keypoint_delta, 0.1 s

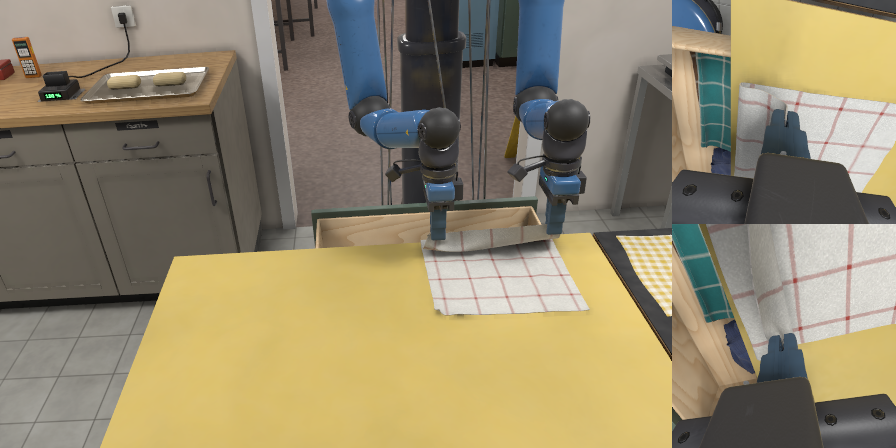R 158 690 1020, 0 100 -7, -2 -7 -100, 3. L 386 685 1009, 0 100 -6, -2 -6 -100, 2. Base. Camera 1547, -4 54 84, 100 7 0

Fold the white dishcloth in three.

R500510480500499519500502510 L500511479500502519500499510 B500500500
